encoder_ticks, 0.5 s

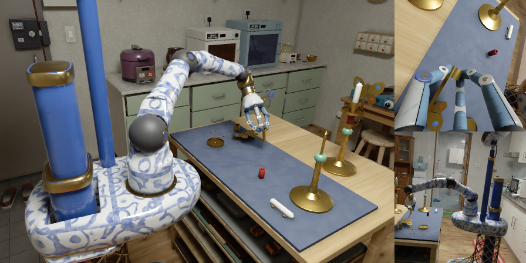R joints 122 -61 133 64 3 78 -165, 569 193 907, 10 -61 -78, -99 -17 1, 14, tips 0 -27 150, 6 6 147, -9 5 148. Torso joints 483. Base. Camera -70 -757 1410, 31 85 -43, 94 -34 2
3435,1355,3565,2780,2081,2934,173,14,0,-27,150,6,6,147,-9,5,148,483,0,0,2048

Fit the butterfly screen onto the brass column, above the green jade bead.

3356,1529,3494,3051,2065,2708,249,0,0,-6,142,1,-8,142,-2,-8,142,482,0,0,2048
